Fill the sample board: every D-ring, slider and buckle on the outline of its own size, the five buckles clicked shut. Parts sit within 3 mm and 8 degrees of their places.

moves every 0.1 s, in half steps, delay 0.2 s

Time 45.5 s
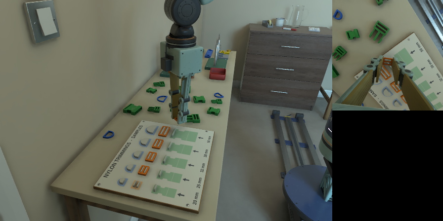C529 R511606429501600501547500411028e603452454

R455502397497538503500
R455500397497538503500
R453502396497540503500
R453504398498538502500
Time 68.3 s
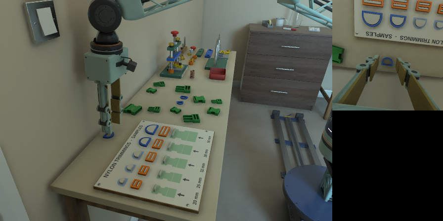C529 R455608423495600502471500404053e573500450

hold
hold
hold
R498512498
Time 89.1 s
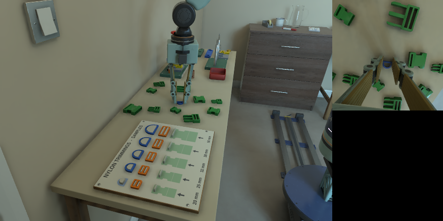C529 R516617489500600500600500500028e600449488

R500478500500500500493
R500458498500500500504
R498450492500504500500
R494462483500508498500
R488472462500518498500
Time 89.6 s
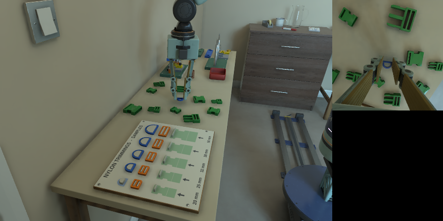C529 R516611488499600500600501500028e603447488

R479482439500528500500
R471494412502540500500
R466498397500546500500
R464500389500550500500
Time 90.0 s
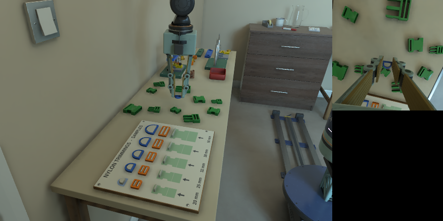C529 R513606479500600500599500484028e604445484

R464502391498550500500
R462502390497550503500
R462502390497550503500
R464500389497552503500
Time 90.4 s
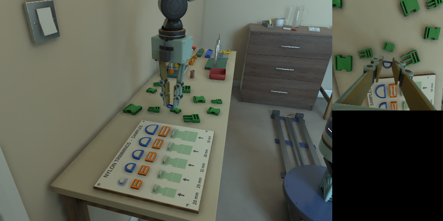C529 R505606456501600501586500449028e600451470

R464502391498552502500
R464500391498550502500
R462502392497550503500
R462502392497550503500
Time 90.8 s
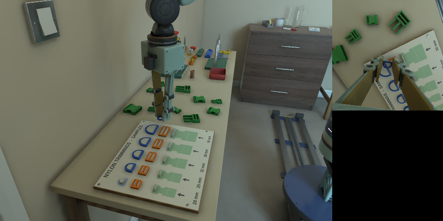C529 R498605432501600501561501421028e596459457

R462502392497550503500
R462502390498550502500
R464502389498550502500
R464502391498552502500
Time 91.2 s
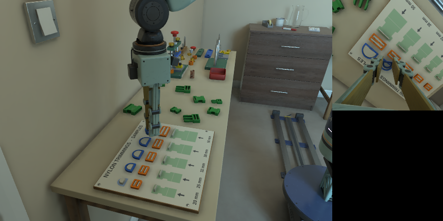C529 R490605409501600501528501404028e591469445

R462502392497550503500
R461506394497544503500
R464510397497538503500
R469516413497528503500
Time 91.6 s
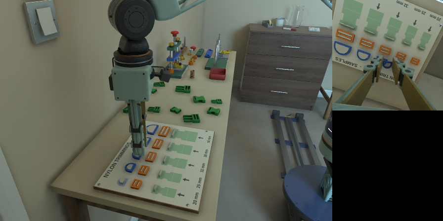C529 R482605386501600501491502400028e586485431

R475518430497516503500
R482516453497506503500
R488512472498502502500
R494506491
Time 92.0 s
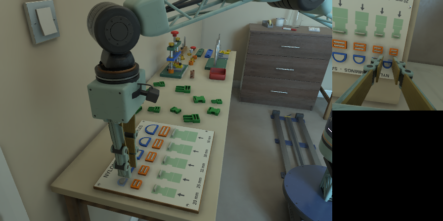C529 R477608369501600501473501404028e581505420

R498504498
hold
hold
R500508500
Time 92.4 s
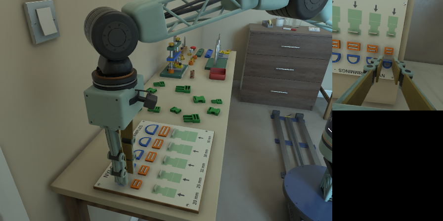C529 R476609366500600501473501404028e581510418

R498518500
R498522500
R500518500
R500512500
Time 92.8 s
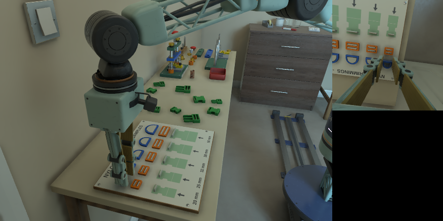C529 R476612366500600501473501404028e580510418

R500508500
R500504500
R500502500500498500510
R500502500500498500506
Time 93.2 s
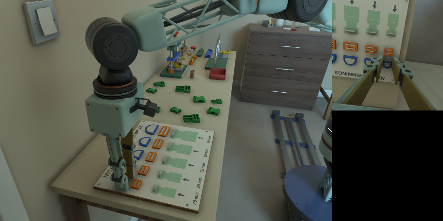C529 R476614366500600501473501404028e580511418

R500502500500500500500
hold
hold
hold
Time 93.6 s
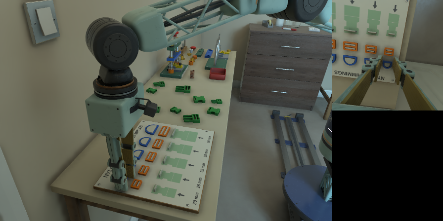C529 R476614366500600500474500404035e580511418

R500484500
R500468502
R499458506
R498468517500502500505
R498480539
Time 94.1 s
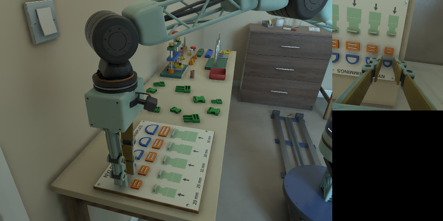C529 R476610367500600500473500404035e581510418

R497486564500504500509
R494490587500504500500
R493496602500506500504
R493498612500506500500
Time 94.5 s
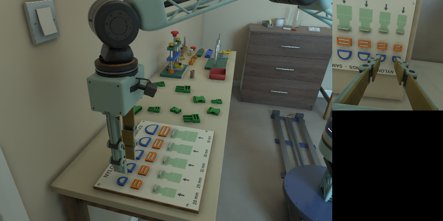C529 R475606377500600501471500404044e581502423

R494498614500506502504
R493500612502506502500
R493498610502508502504
R491498610502508500500
